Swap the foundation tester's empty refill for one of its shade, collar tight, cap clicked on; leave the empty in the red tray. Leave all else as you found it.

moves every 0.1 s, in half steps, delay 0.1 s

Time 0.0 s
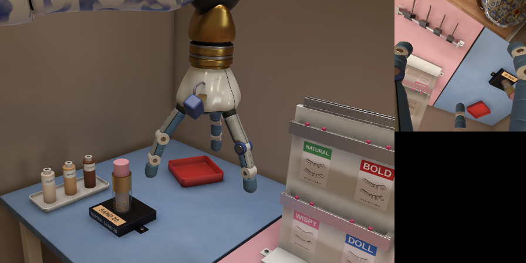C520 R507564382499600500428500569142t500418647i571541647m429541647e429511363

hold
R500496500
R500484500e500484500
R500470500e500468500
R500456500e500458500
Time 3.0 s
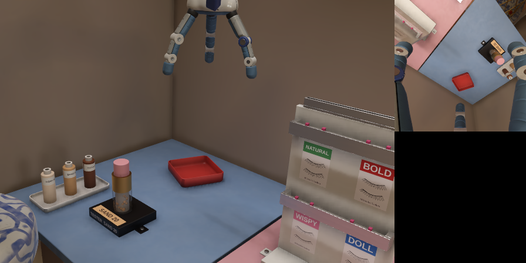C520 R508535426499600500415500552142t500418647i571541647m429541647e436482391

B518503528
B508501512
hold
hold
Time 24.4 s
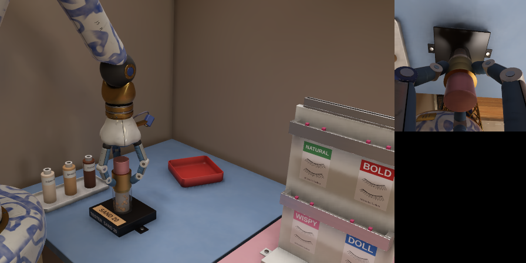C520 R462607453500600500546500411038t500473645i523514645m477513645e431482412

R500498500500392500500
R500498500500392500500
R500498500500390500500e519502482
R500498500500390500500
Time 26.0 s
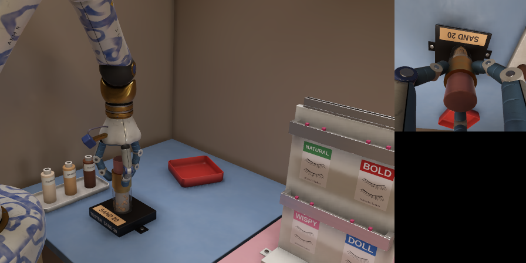C520 R462607453500600500449500586038t500473645i523514645m477513645e448487397

R498500498500392500500
R498500498500392500500
R498500498498392500500
R498500498498392500500e542536470
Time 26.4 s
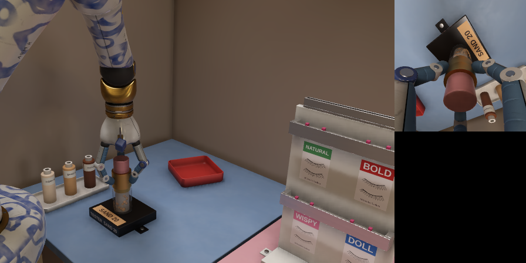C520 R462607454500600500403500523038t500473645i523514645m477513645e456493390

R498500498500390500500
R498498498500390500500
R498498498500392500500
R500498498500392500500
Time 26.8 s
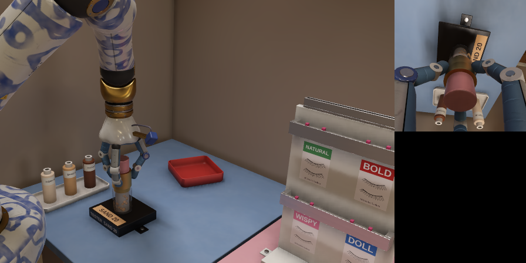C520 R462607454500600500416500446038t500473645i523514645m477513645e464500385

R500498498500392500500e534544476
R498496498498398500500
R498496498498412502500
R498496498500434502500
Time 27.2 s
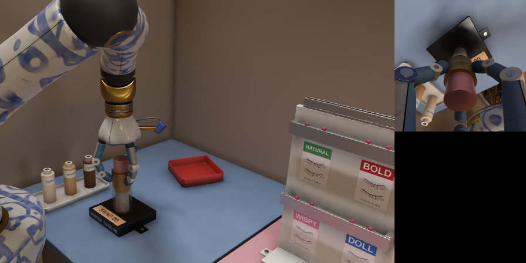C520 R462606454500600500476500403038t500473645i524513645m478514645e471509380

R500498498500466500500
hold
R500500500500500500500
hold
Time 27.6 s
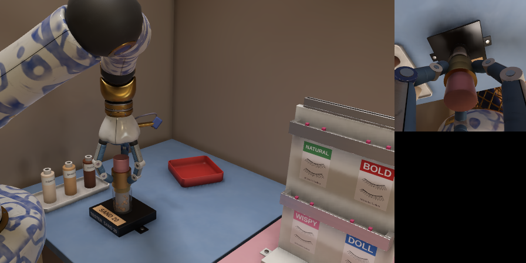C520 R462606453500600500498500400038t500473645i524513645m478514645e473512379

R500492500
R498474500500500500500
R498448500500502500500
R500422500500508500500m533481477e476476480
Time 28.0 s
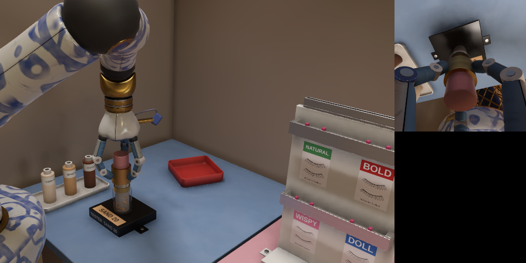C520 R462603453500600500498500400037t500473645i524513645m478514645e472511378

R510416496500516500500i467476475m530481479
R532436486500522500500
R555472476500526500500
R572518469498528502500
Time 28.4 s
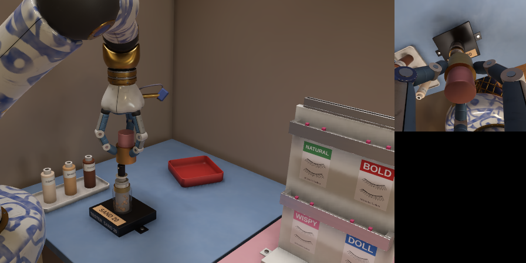C520 R466587451500600500486500401037t500472645i523516645m481513644e466506373

R577552466498528500500i468474475m529483480
R577566466500528498500
R571570467500528498500
R562578471500526498500
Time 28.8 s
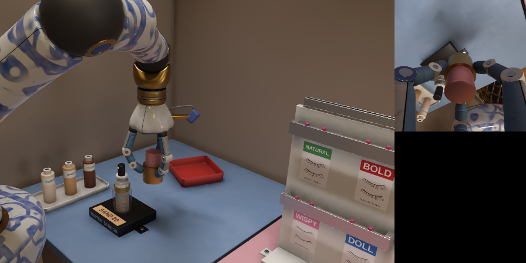C520 R482598445499600500466500406037t500472645i523515645m481513644e468510369

R547588478500524498500i468473475m529483481e528542499
R524598488500522498500e532546507
R508598497500516498500
R500582500m527483482
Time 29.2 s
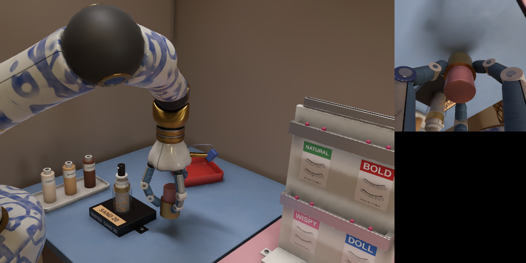C520 R490617441499600499450499413037t500471645i524514645m481512644e474519368

R498560500t500518493i478484488m517489491
R498538500t500503499i496497499m503498499
R500522500t500499500i501500500m500501500
Rt500499500i501501500m499501500
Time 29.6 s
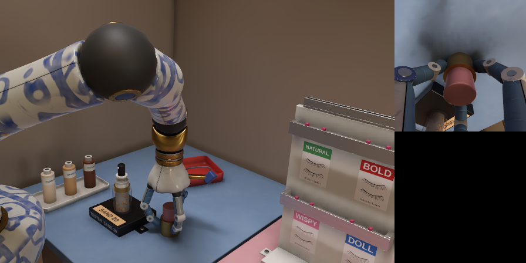C520 R490628441500600500449500414039t500470646i525515646m481513644e478524372

Rt500499500i501501500m499501500
Rt500498500i501501500m498501500
Rt500497500i502501500m498501500
Rm498501500
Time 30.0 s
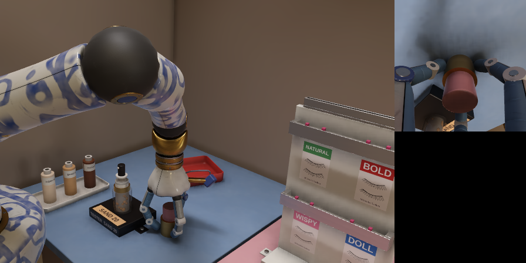C520 R490629441500600500449499414044t500467646i527516646m479514645e479525372

R498496500t500499500i502501500m495502501
R498486500i502501500m494503501
R500468500t500500501i502501501m494502502
R502444500t500499501m495502501e483474485
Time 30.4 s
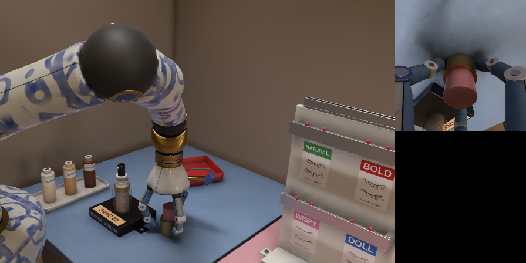C520 R490627441500600500449500414050t500466646i529517646m474517645e478525372

R500420500e476466480
R498404500500498500500i501500500
R490396504500496500500t500504500i496497500m504497500
R476398512500494502500t500510500i491495500m509494500
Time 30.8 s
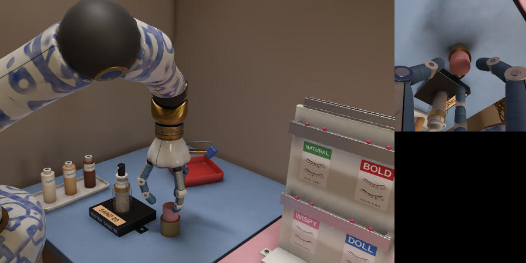C520 R490610441500600500450500414054t500465647i530518647m470518646e473517368

R455412522500494502500t500512500i490494500m510494500
R432434532500494502500t500506498i492495497m507496498e478466512
R413458539500494502500t500501500i499499500m501500500e486472523
R406480543500494502500t500502499i498499499m502499499e490474534
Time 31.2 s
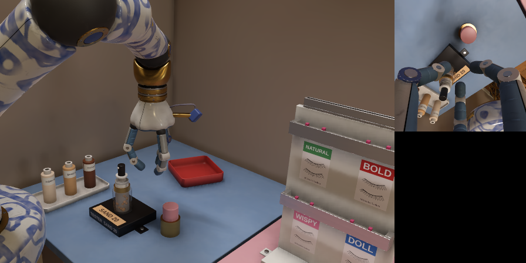C520 R478593446500600500454500411032t500476646i520512645m480512646e466507369

R413498539498494500500t500514495i484491493m515491493e495480539
R438514527500494500500t500502501i499499501m501499501e504494534
R464520516500496502500t500506498i492495497m508495497e508502521
R485514507t500494503i507504504m493504504e506504511
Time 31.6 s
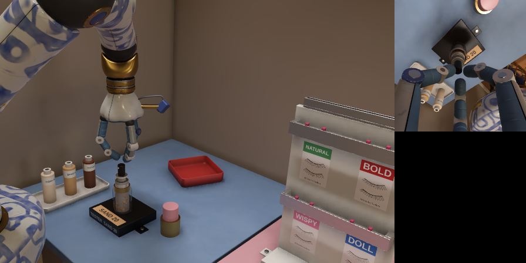C520 R463594453501600500457500410018t500482645i514508644m486508644e465503376

hold
hold
hold
hold
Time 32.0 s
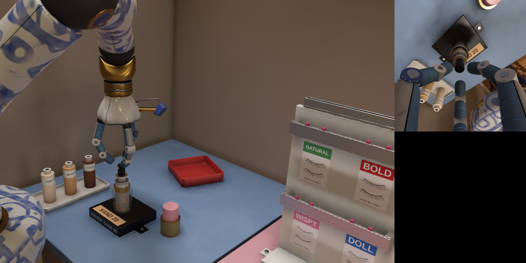C520 R462595453500600500458500409028t500478646i519510646m481511646e465503378

R500518500
R500536500t500503500i497499500m502499500
R500536502t500508500i493496500m507496500
R500526502i494497500m506496500
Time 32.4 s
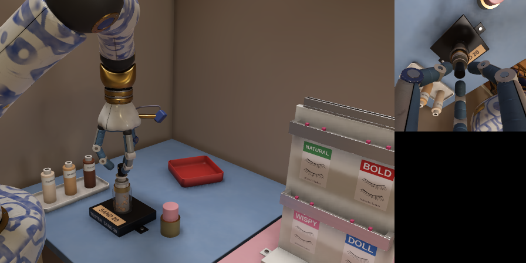C520 R462600453500600500458500409026t500479647i518510647m481511647e467504379

R500514500t500504498i494497497m506496497
R500506498t500501500i498499500m502499500
Rt500501500i499499500m501499500
Rt500506498i493496497m507496497
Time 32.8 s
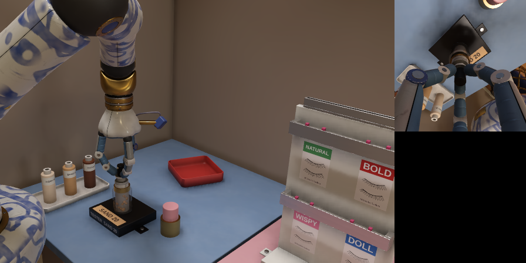C520 R462602453500600500458500409015t500484646i513508646m486508646e468506380

R500498502t500511495i487492493m514493493
R500486502t500513493i484491490m516491490
R500470500t500511494
R500444498
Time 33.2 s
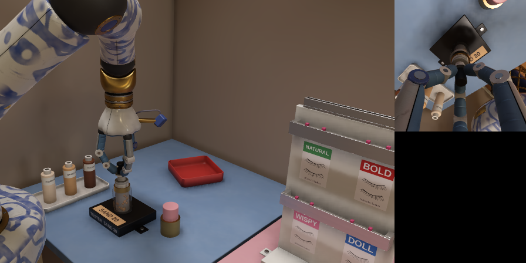C520 R462600454500600500458500409013t500487645i513507646m487507646e468505380

R500420500t500510495
R500404500i483491490m516491490
R493402505
R466428524
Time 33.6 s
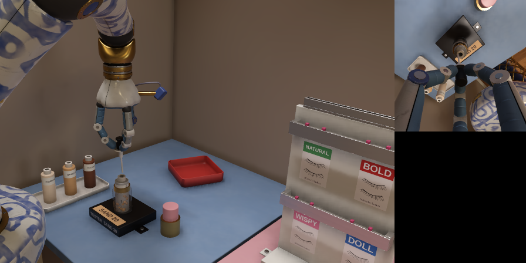C520 R462583454500600500458500409013t500487645i513507646m487507646e462500375

R438462543
R420498554
R415520557
R415530557
